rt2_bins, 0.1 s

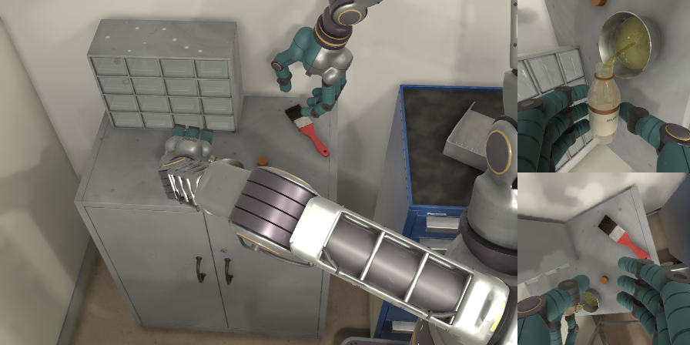R 481 -580 227, 29 -17 -94, -89 31 -33, 50, tips 0 -41 232, 37 38 234, 0 38 234, -37 38 234. L 771 -443 92, 16 -72 -68, 12 70 -71, 50, tips 0 40 232, 37 -36 234, 0 -38 234, -37 -37 234. Camera 414 536 1317, 11 -61 -79, -99 -11 -5

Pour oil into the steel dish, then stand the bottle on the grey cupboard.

0 128 128 128 128 128 128 192 128 128 128 128 128 128 128 128 128 128 128 128 128 128 129 127 127 128 210 128 128 128 128 128 128 128 128 128 128 128 128
